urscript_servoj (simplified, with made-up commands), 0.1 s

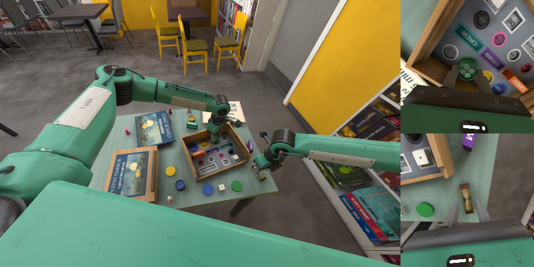R joints 83 46 -109 120 -107 71 -136, 457 -188 47, 0 0 -100, 55 -84 0, 38. L joints 86 19 -109 88 87 -70 -44, 591 36 53, 0 0 -100, -90 43 0, 40. Torso joints 662. Base. Camera 130 16 647, 61 14 -78, 22 -98 0
right: servoj([1.4441, 0.8034, -1.9050, 2.0899, -1.8721, 1.2474, -2.3736])
right: rq_move(167)
left: servoj([1.5070, 0.3236, -1.8993, 1.5440, 1.5114, -1.2159, -0.7734])
left: rq_move(161)
set_torso([0.662])
set_base([0.000, 0.000, 0.0000])

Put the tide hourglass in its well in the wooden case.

right: servoj([1.4396, 0.8022, -1.9065, 2.0872, -1.8766, 1.2446, -2.3730])
left: servoj([1.5057, 0.3234, -1.8997, 1.5433, 1.5104, -1.2152, -0.7735])
left: rq_move(166)
set_base([0.000, 0.000, -0.0001])
